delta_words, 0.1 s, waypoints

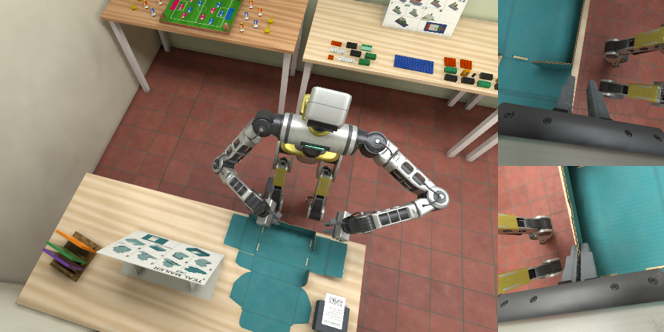R 92 1355 373, 49 86 -15, -29 0 -96, 3. L 299 1305 329, -47 87 15, 30 0 95, 20. Base. Camera 2188, -2 90 43, 100 2 0

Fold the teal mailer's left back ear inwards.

R left 1 down 1 tipaway 0 close 3 L left 67 down 11 near 2 tipaway 0 open 12 B500500500
